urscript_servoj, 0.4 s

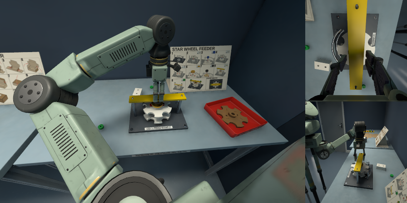R joints -27 109 61 110 61 108 18, 554 -212 162, 0 0 -100, -94 35 0, 52. Torso joints 607. Base. Head -25 43. Camera 231 -35 462, 66 -31 -69, -43 -90 0
servoj([-0.4788, 1.9080, 1.0733, 1.9226, 1.0620, 1.8841, 0.3123])
rq_move(144)
set_torso([0.607])
set_base([0.000, 0.000, 0.0000])
set_head([-0.4399, 0.7578])

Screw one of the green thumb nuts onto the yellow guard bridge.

servoj([-0.6771, 1.9416, 1.0172, 1.9417, 0.9988, 1.9039, 0.1008])
